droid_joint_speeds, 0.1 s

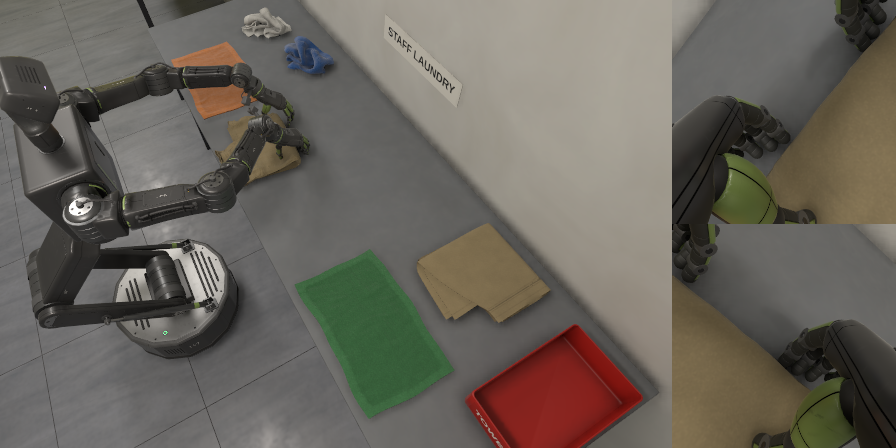R joints 86 15 -96 64 66 -57 54, 649 -40 21, -7 7 -100, 99 9 -6, 65, tips 15 7 124, 21 86 125, 4 87 125, -12 87 122, -28 89 109. L joints 75 22 -70 57 68 -60 9, 668 117 23, -7 -2 -100, -90 42 6, 64, tips 15 -7 124, 21 -86 126, 4 -87 126, -13 -87 122, -28 -89 109. Torso joints 327. Base. Camera 348 -1043 1166, 22 48 -85, 88 -47 -4

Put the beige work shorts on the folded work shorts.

[-0.03, -0.01, 0.00, -0.02, -0.02, 0.02, 0.00, 0.33, 0.000, 0.000, 0.000, 0.000, 0.000, 0.000, 0.000, 0.000, 0.000, 0.000, 0.000, 0.000, 0.000, 0.000, 0.000, -0.03, -0.01, 0.00, -0.02, -0.01, 0.03, -0.01, 0.33, 0.000, 0.000, 0.000, 0.000, 0.000, 0.000, 0.000, 0.000, 0.000, 0.000, 0.000, 0.000, 0.000, 0.000, 0.000, 0.000, 0.000, 0.000, 0.00]
